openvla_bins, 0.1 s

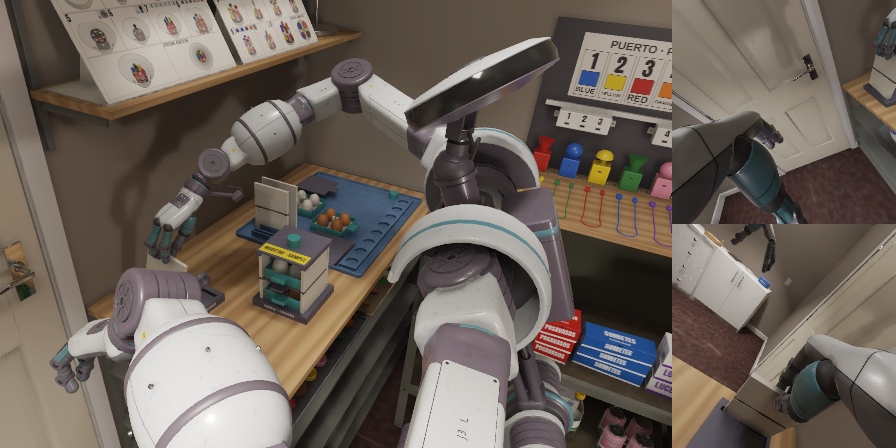R -425 77 1262, -32 87 37, -48 19 -86, 5, tips 22 45 153, 30 69 155, 6 70 154. L -338 254 770, -6 86 51, 96 20 -22, 119, tips 22 14 152, 30 -130 154, 6 -130 154. Base. Camera 931, 5 -86 -51

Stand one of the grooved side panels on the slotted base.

127 129 126 131 129 126 0 128 128 128 128 128 128 128 128 128 128 128 128 128 128 128 255 128 128 128 128 128 128 128 128 128 128 128 128
